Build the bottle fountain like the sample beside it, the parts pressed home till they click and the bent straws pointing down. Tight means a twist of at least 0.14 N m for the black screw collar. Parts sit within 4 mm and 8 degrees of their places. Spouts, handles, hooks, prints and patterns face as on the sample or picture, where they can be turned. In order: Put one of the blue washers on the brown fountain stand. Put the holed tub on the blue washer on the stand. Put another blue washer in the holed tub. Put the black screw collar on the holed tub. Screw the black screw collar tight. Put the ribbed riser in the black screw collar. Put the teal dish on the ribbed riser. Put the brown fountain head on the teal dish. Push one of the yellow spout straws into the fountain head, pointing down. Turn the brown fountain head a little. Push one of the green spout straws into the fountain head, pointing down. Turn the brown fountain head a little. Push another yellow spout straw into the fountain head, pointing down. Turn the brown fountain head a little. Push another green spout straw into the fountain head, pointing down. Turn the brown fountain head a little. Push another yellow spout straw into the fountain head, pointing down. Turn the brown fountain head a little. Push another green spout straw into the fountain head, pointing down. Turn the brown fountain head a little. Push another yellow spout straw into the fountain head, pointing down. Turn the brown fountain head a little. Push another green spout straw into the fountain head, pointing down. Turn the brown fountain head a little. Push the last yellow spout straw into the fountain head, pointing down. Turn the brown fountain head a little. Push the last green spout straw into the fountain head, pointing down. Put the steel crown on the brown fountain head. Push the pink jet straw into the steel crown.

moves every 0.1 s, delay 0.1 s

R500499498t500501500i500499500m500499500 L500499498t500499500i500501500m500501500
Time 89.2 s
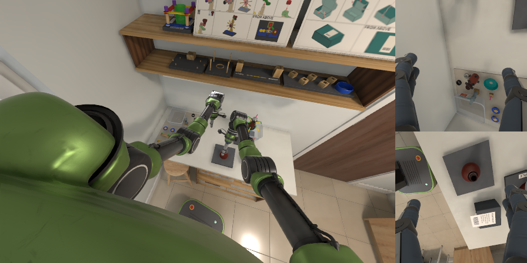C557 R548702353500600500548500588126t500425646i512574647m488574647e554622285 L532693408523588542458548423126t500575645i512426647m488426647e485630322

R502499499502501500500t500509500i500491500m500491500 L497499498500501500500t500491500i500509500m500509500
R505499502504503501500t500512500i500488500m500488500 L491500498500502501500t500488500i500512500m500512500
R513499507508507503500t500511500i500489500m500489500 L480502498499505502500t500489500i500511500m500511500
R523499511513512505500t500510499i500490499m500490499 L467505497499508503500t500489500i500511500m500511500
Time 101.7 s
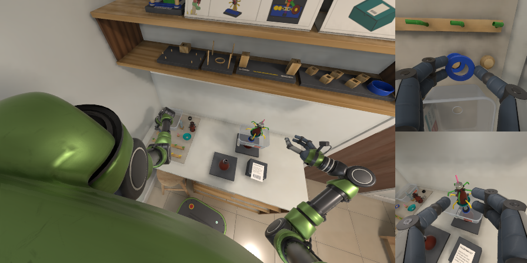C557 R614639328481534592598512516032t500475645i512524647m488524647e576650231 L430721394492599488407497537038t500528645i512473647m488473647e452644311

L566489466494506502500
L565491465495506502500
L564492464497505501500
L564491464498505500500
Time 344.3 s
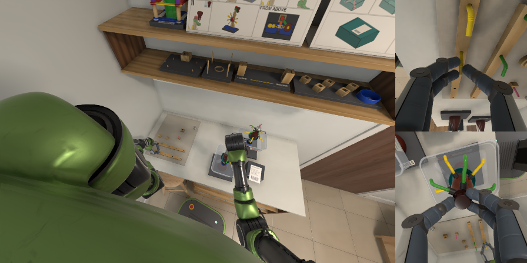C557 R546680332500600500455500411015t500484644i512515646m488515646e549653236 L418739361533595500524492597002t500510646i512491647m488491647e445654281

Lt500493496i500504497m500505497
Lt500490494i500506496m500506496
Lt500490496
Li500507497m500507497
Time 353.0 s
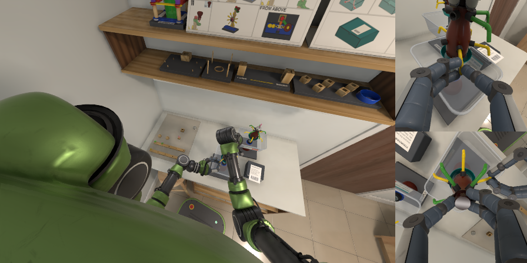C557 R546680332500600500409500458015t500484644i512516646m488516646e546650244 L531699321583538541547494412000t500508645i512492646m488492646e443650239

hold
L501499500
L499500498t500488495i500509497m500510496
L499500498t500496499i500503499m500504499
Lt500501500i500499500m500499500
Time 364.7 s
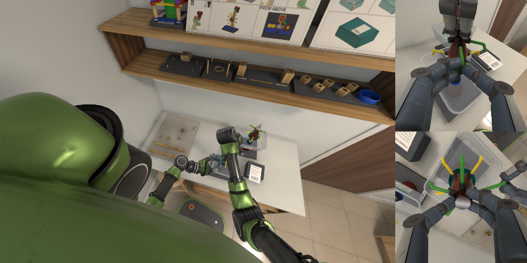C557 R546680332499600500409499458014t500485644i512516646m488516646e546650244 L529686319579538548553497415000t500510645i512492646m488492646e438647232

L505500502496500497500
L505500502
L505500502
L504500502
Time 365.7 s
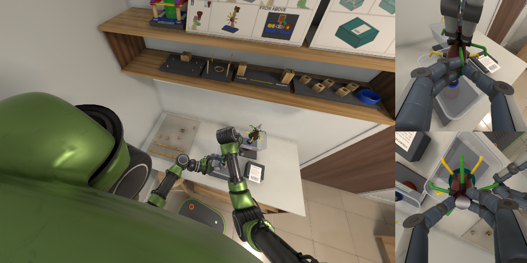C557 R546680332499600500409499458014t500485644i512516646m488516646e546650244 L531687321580538546552492415000t500510645i512492646m488492646e439648235

L501499500t500489496i500509496m500510496
L503500501t500486493i500512494m500513494
L505500503t500486493
L507500504t500486493m500513494
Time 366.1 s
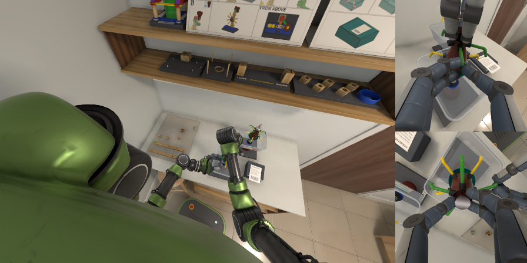C557 R546680332499600500409499458014t500485644i512516646m488516646e546650244 L532687321580538546552492415000t500509644i512493646m488493646e439648235

L507499504
L506499504501500500500
hold
hold
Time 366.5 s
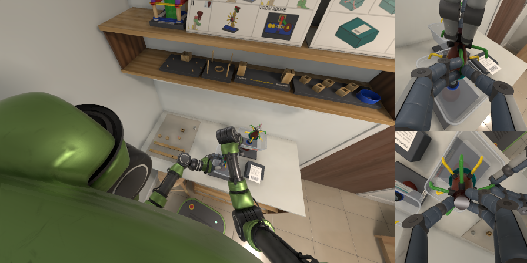C557 R546680332500600500409500458015t500483644i512515646m488515646e546650244 L533687322580538546552493415000t500509644i512493646m488493646e439649237

R499500498
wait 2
L501499500
L499499498t500489496i500508497m500510496
Lt500496499i500503499m500503499
Lt500501500i500499500m500499500
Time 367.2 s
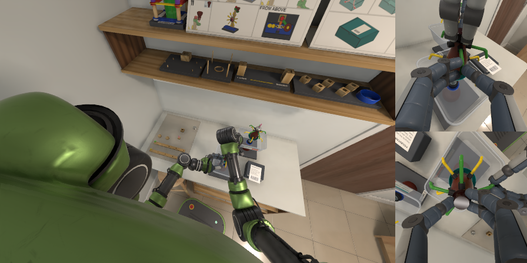C557 R546680332500600500409500458015t500483644i512514646m488515646e546650244 L533687322580537546552493415000t500509644i512493646m488493646e439649237

Lt500502500i500498500m500498500
Lt500503500i500497500m500497500
Lt500504500i500496500m500496500
Lt500506500i500494500m500493500
L500500498t500505500
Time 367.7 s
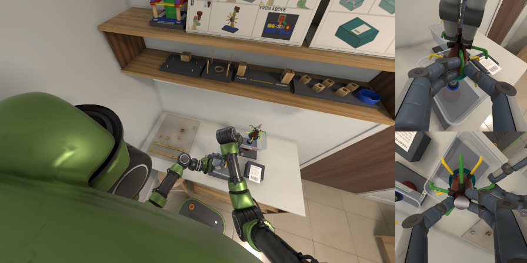C557 R546680332499600500409499458015t500483644i512515646m488515646e546650244 L533687322580537547552493415007t500514645i512489646m488489646e439649237

Lt500502500i500496500m500496500
hold
hold
L498499497t500500501i500499501
L495498495500500501500
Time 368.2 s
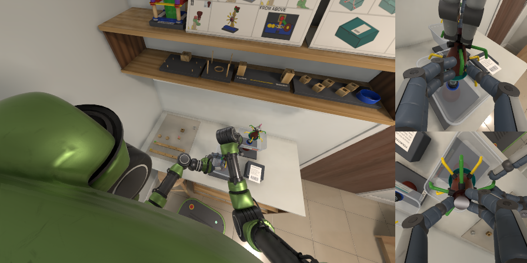C557 R546680332499600500409500458015t500483644i512515646m488515646e546650244 L533687322580537546552493415015t500517645i512485646m488484646e439649237

L491496493498499503500
R500500499500499500500 L487495492494498505500t500505500i500496500m500496500
R500500499500493499500 L486496495489496510500t500506500i500494500m500494500
R500500499500486499500 L486498500484493515500
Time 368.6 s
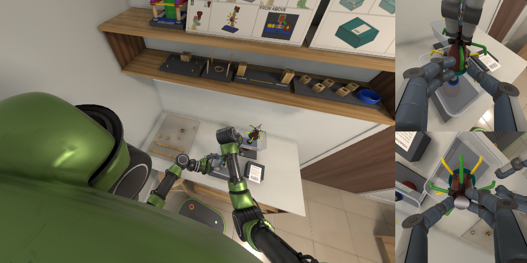C557 R546680332499600500410499457015t500483644i512515646m488515646e546650244 L530686320578542546554492416019t500519646i512483647m488482646e438648234

R500500499501481499500 L486502509479489518500
R500500499501478500500 L485506518476486520500
R500500499500477500500 L481510528474482520500
R500500499500477500500 L475514535474479518500
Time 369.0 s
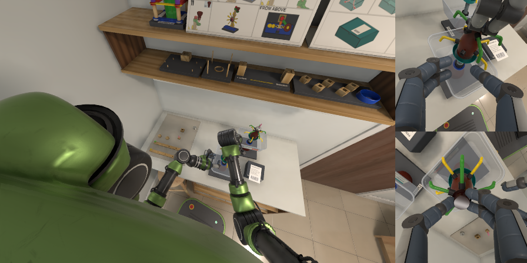C557 R546680332500600500420500440015t500483644i512515646m488515646e547651242 L525688324562566542565485426028t500523646i512478647m488478647e439648235

R500500499500477500500 L468517539474476516500
R500500499501477500500 L460518540474474513500
R500500499501477500500 L452518539475472510500
R500500499501478499500 L446518537476471507500
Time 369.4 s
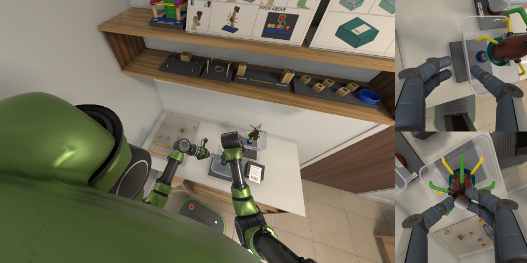C557 R545680332500600500438500422015t500483644i512515646m488515646e548652238 L513694336539586532585479451028t500523646i512478647m488478647e446652244

R501500499500484499500 L440518533477469505500
L436518529479468502500
L433518524481467500500
L432517520483466498500
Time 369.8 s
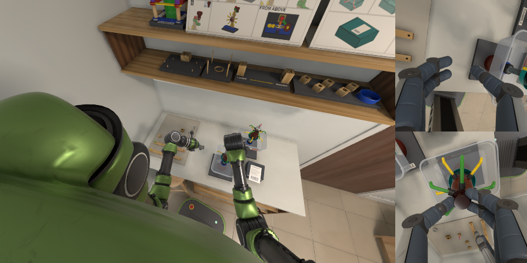C557 R546680332500600500452500412015t500483644i512515646m488515646e549652236 L494700347527594520596475489028t500523646i512478647m488478647e453654252

L430517516484465497500
L429517513486464496500
L429517511487464495500
L429518510489464495500
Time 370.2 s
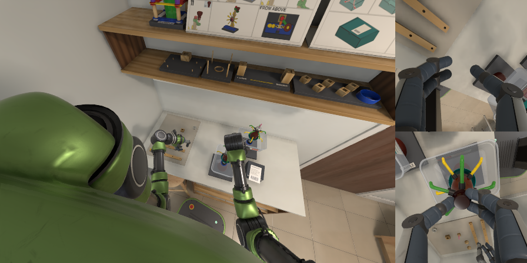C557 R546680332500600500452500412015t500483644i512515646m488515646e549653236 L471706353525596512591473531028t500523646i512478647m488478647e457655255

L428518509490463495500
L428518509491463495500
L428519509491463495500
L428520509492464496500
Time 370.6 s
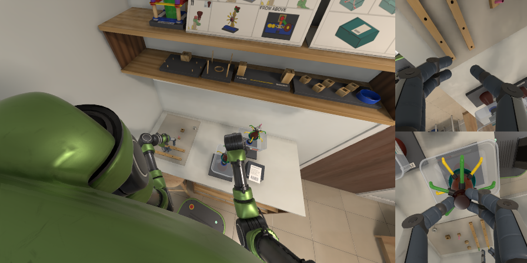C557 R546680332500600500452500412015t500483644i512515646m488515646e549653236 L448712356527596511569473567028t500523646i512478647m488478647e458655260

L429521509492465496500
L429521510492465496500
L431523511492465496500
L433524512491465496500
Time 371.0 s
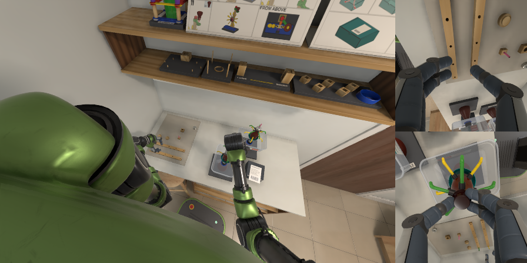C557 R546680332500600500452500412015t500483644i512515646m488515646e549653236 L425718360528595512536478591028t500523646i512478647m488478647e455655267

L440528512491465496500
L449530512491467495500
L464531510493471495500
L477528508494478496500
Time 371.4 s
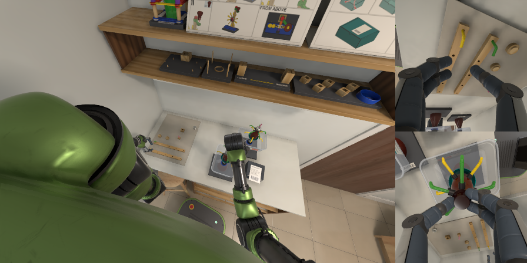C557 R546680332500600500452500412015t500483644i512515646m488515646e549653236 L406728364530595513498487599028t500523646i512478647m488478647e447654276

L489522505496486498500
L496515502498492500500
L500508500
hold
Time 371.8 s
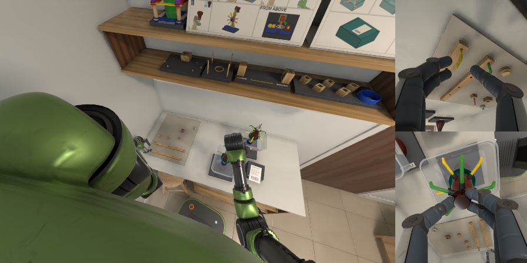C557 R546680332500600500452500412015t500483644i512515646m488515646e549652236 L402735366530594513481492598028t500523646i512478647m488478647e442653281

hold
R500500499 L501500499500500500500
hold
hold
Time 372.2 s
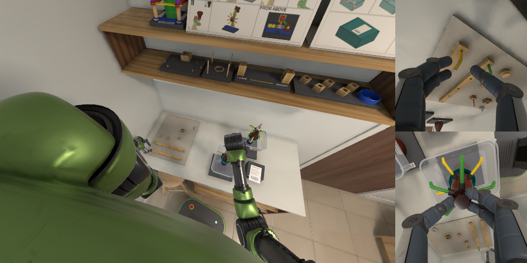C557 R546680332500600500452500412015t500483644i512515646m488515646e549653236 L402736366530594514480492598028t500523646i512478647m488478647e442653281

L501503500
L501508500
L501509500
L501508500
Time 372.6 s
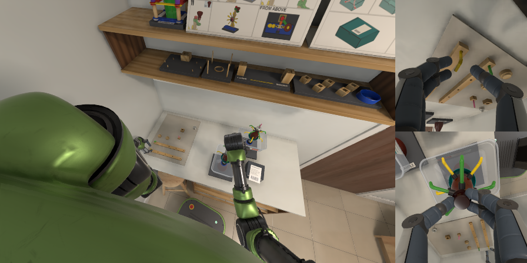C557 R546680332500600500452500412015t500483644i512515646m488515646e549652236 L402737366530594514480492598028t500523646i512478647m488478647e442653281

hold
hold
hold
Lt500495500i500505500m500504500
Lt500494500i500506500m500510500
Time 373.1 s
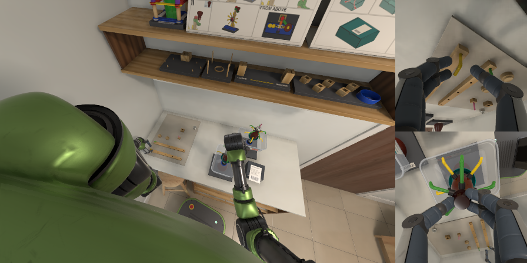C557 R546680332500600500452500412015t500483644i512515646m488515646e549652236 L402739366530594514480492598028t500523646i512478647m488478647e441653282

Lm500505500
Lt500494500i500506500m500505500
Lt500498499i500502499m500501499
Lt500495498i500505498m500504499
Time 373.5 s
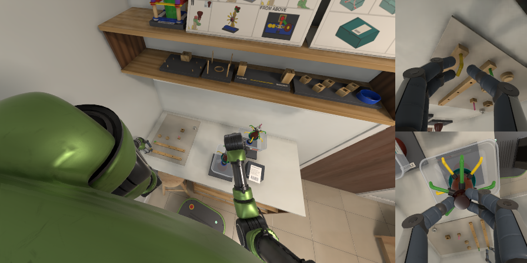C557 R546680332500600500452500412015t500483644i512515646m488515646e549652236 L402739366530594514480492598016t500517646i512484647m488484647e441653282

L501499499t500498500i500502500m500501500
Lt500496499i500503499m500503499
Lt500494498i500505499m500504499
Lt500500501i500501500m500501500
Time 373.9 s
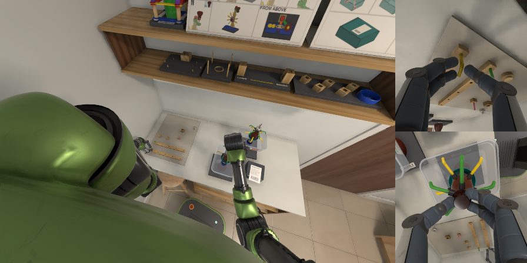C557 R546680332500600500452500412015t500483644i512515646m488515646e549652236 L402739366530594514480492598009t500513645i512487646m488487646e441653282

Lt500498500i500502500m500502500
L502498499t500502501i500499501m500499501
L503498499t500497499i500502500m500502500
L503498499t500494498i500505499m500504499
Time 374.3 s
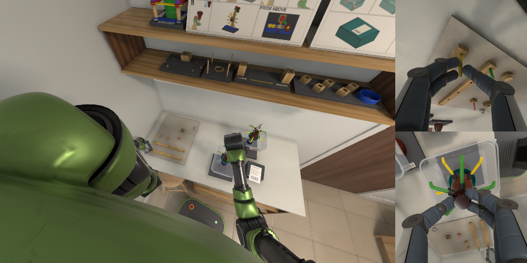C557 R546680332500600500452500412015t500483644i512515646m488515646e549652236 L402739366530594514480492598004t500511645i512490646m488489646e442653282

Lt500497501i500504501m500504501
Lt500502501i500499501m500499501
Lt500499499i500501499m500501499
Lt500495497i500503498m500504498
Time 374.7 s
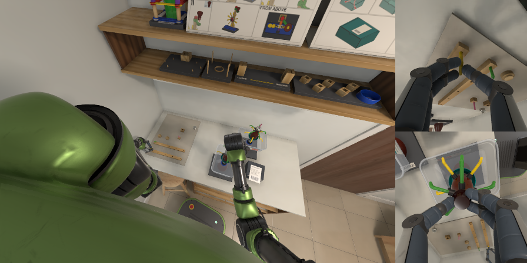C557 R546680332500600500452500412015t500483644i512515646m488515646e549652236 L403739366530594514480492598002t500510646i512491647m488490647e442653282

Lt500493496i500505497m500505497
L501499499t500494497i500504498
Lt500494498i500505498m500505498
hold
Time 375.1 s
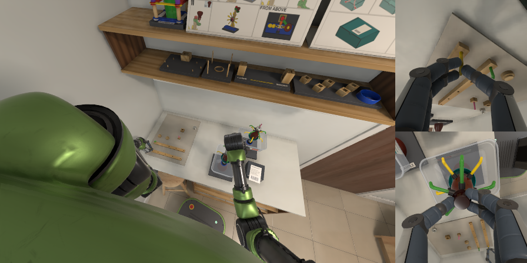C557 R546680332500600500452500412015t500483644i512515646m488515646e549652236 L403739366530594514480492598000t500509644i512492646m488491646e442653282

hold
Li500504499
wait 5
Rt500517493i500486494m500487495 L501496499
Rt500507498i500495498m500495498 L501493499
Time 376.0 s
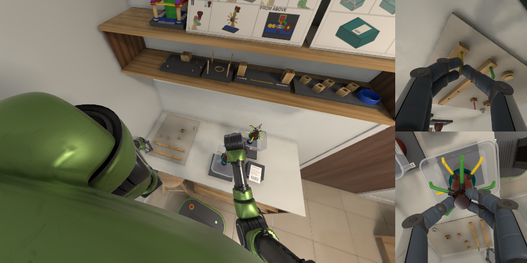C557 R546680332500600500452500412015t500483644i512515646m488515646e549652236 L403739366530594514480492598000t500509644i512492646m488491646e442653282

Rt500499500i500501500m500501500 L501488499
Rt500498500i500502500m500502500 L501485499t500497499i500502499m500502500
R501499498501506501500t500497500i500503500m500503500 L501484499501501501500m500501500
R501499498501514501500t500497500i500503500m500503500 L503482499501502501500t500499500i500502499m500501500
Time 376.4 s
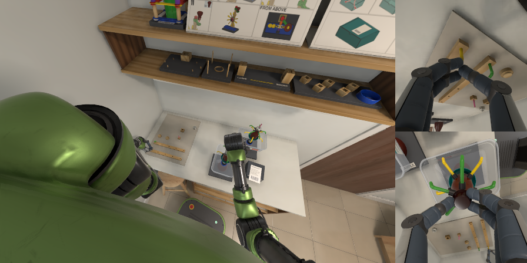C557 R546680332500600500452500412018t500482645i512517646m488517646e549652236 L403736366530594514481492598000t500505643i512495645m488494645e443653281

R501499499501519500500t500497500m500503500 L509478499502506503500t500500502i500502501m500502501
R500499499500515500500t500499500 L510481499502506503500
R500499499t500499500i500503500m500502500 Lt500500502m500502501
Rt500499500 Lt500499500m500501500
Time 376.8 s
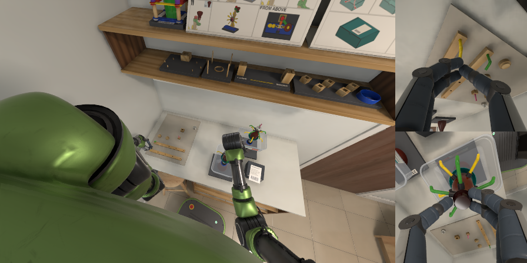C557 R546679332500600501439500421024t500479645i512520646m488520646e548652237 L405730366528595514485490598000t500506645i512495646m488494646e446654278

R501499498500501500500t500498501m500502501 Lt500494497i500505498m500504498
Lt500492496i500507497m500506497
Lt500495498i500504498m500504498
L499500499t500498499i500502499m500501499
R500500499 L498502499499501500500t500505500i500495500m500495500
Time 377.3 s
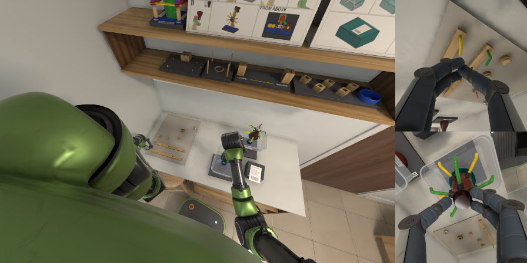C557 R546679332500600500437500423029t500477645i512522646m488522647e548652238 L406729366528595514487489599000t500504644i512496646m488496646e446654277

L495506499498502501500t500512501i500490500m500490501
L492509499496503501500t500512501i500489500m500489501
L491512498496503501500t500509501m500492501
L493513499
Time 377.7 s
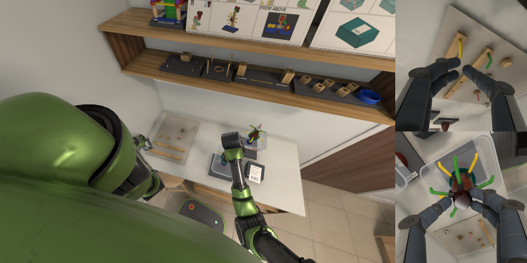C557 R546680332500600500437500423029t500476646i512522646m488522647e548652238 L404731366527595512488491599007t500513645i512489646m488488646e444654279

L496512499498501500500
R501499498 L499509499
hold
hold
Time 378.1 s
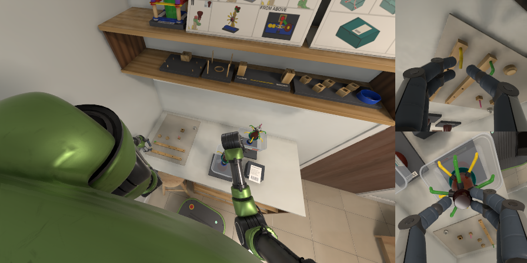C557 R546679332500600500437500423029t500476646i512522646m488522647e548652238 L402735366528596508490494599015t500517645i512484646m488484647e442653282

hold
L501504499500499500500
L502508499500498500500
L502510499501498500500
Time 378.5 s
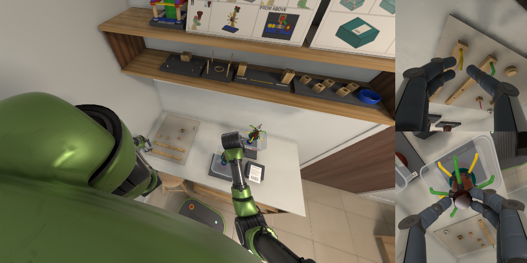C557 R546679332500600500437500423029t500476646i512522646m488522647e548652238 L402736366528596508490495599015t500517645i512484646m488484647e441653282

L502508499
L502504499
hold
hold
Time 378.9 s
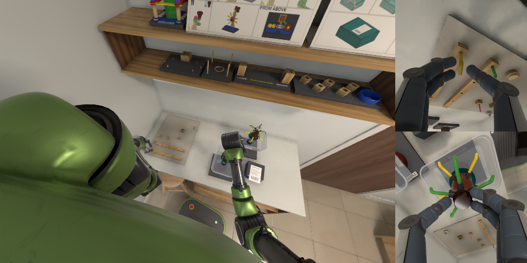C557 R546679332500600500437500423029t500476646i512522646m488522647e548652238 L403739366527596509488494599015t500517645i512484646m488484647e441653283

Lt500496500i500503500m500505500
Lt500495500i500504500
Lm500505500
L500499499t500495500i500504500m500506500
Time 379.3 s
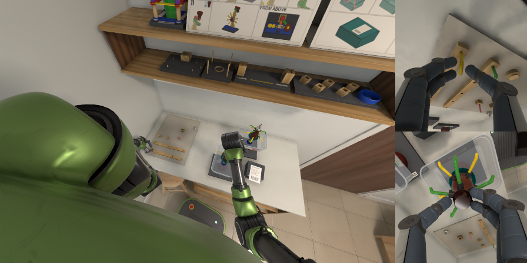C557 R546679332500600500437500423029t500476646i512522646m488522647e548652238 L403739366527596509488494599011t500514645i512486646m488487647e441653283

Lt500495500i500504500m500505500
Lt500495500i500504500m500506500
Lt500501500i500504500m500501499
Lt500497499i500501500m500503499
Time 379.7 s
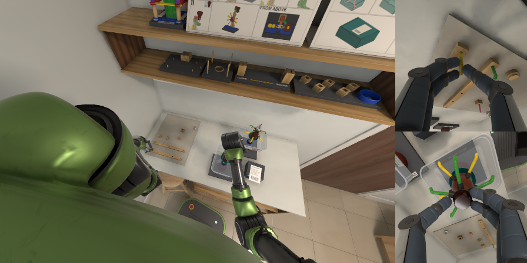C557 R546679332500600500437500423029t500476646i512522646m488522647e548652238 L403739366527596509488494599003t500510646i512490647m488491648e441653283

Lt500494497i500503498m500505497
Lt500490496i500504498m500507497
Lt500490496i500505498m500508497
Lm500507497
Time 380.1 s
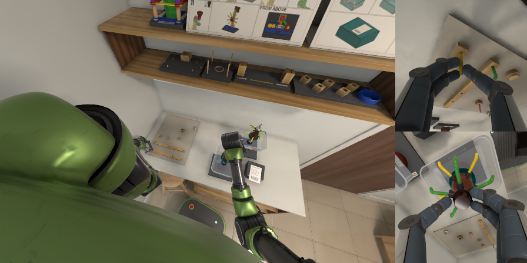C557 R546679332500600500437500423029t500476646i512522646m488522647e548652238 L403739366527596509488494599001t500510645i512490646m488492647e441653283

Lt500492496i500506497
Lt500493497i500505498
Lt500495498i500504498m500506498
hold
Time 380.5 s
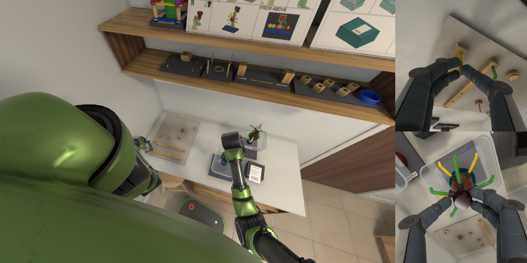C557 R546679332500600500437500423029t500476646i512522646m488522647e548652238 L403739366527596509488494599001t500509645i512490646m488492647e441653283

Lm500505498
R500499498500503500500 L501498499
R500498498500509500500 L501495499
R501498498500515500500 L501491499
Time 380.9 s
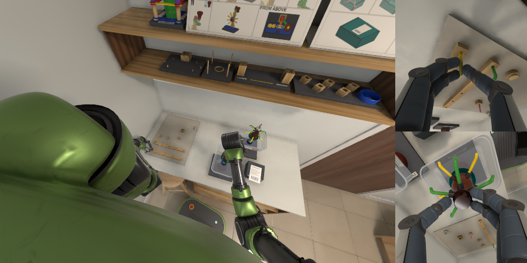C557 R546679332500600500436500423029t500476646i512522646m488522647e548652238 L403739366527596509488494599001t500509645i512490646m488492647e441653283

R501498498500518500500 L501486499
R501499498500520500500 L501484499
R500499498500520500500 L502483499500501500500
R500499498500520500500 L507479499501504502500
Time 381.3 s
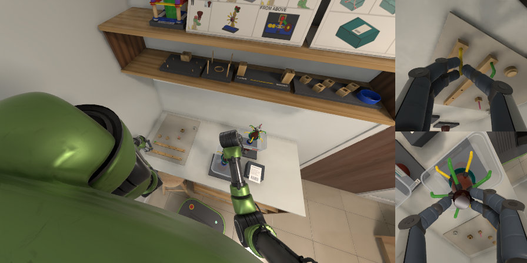C557 R546679332500600500423500436029t500476646i512522646m488522647e547651240 L403736366527596509488494599001t500509645i512490646m488492647e442653281

R500499499500520500500 L515473499503508504500
R501499499500516500500t500505500i500495500m500495500 L527469498505514506500
R501499499500510500500 L540468498507521508500
R501500498500505500500t500505500m500495500 L553471497508526510500t500493497i500505498m500506497
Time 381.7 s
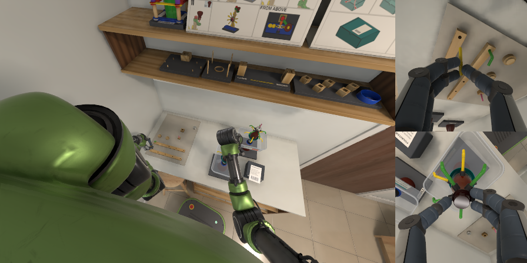C557 R546679332500600500411500454027t500477646i512521646m488522647e547650243 L407728366525596510496491600001t500509645i512490646m488492647e447654277

Rt500505500i500495500m500494500 L562476498508529511500i500506498m500507497
Rt500505500i500495500m500494500 L567482498508530511500t500492496
Rt500500499i500495500m500499500 L569487498508530510500
Rt500505498i500497499m500495498 L570491498508530510500
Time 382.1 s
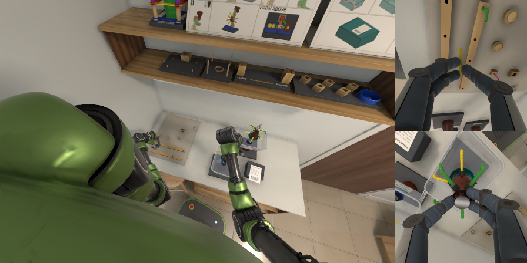C557 R546679332500600500409500458018t500482646i512516647m488517647e546650244 L425720366516598512528484595001t500509645i512490646m488492647e454655269

R501501498t500515494i500491496m500489495 L571494498509530510500i500507497
R501501499t500522490i500486494m500483493 L572495497510530510500
R501501498t500517493i500489495m500487495 L572496497510530510500
L572496495511530511500
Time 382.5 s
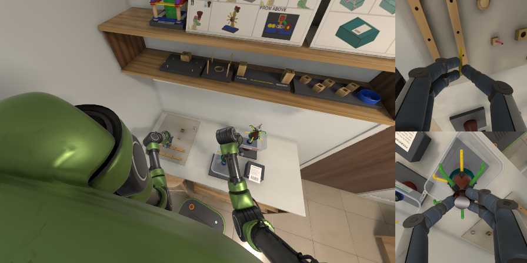C557 R546679332500600500409500458015t500483645i512515646m488516647e546650244 L448718366508598517559482578000t500509645i512490646m488492647e457655260

Rt500518492i500487494m500485494 L571496494513531511500
Rt500520491i500485494m500483493 L570495492515531510500
Rt500522489i500483493m500481492 L568494489516531509500
Rt500522490 L566493485517531509500
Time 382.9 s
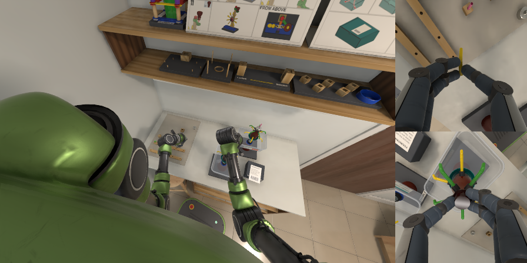C557 R546679332500600500409500458015t500484645i512515646m488516647e546650244 L471717365503596528584483551000t500509645i512490646m488492647e455654255

L563491481517531508500
L559489475518531507500
L555488470519531506500
L550487463519531505500
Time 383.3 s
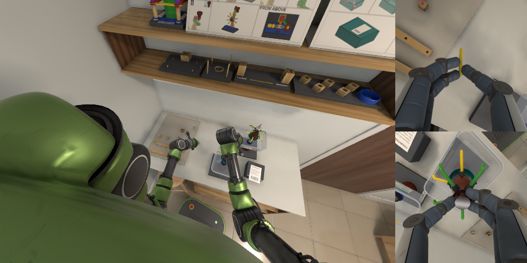C557 R546679332499600500409499458015t500484645i512515646m488516646e546650244 L492714360506590544598486516000t500509645i512490646m488492647e451654250

L545485458519531504500
L539484453519531502500
L534483448519532501500
L529483445518532499500
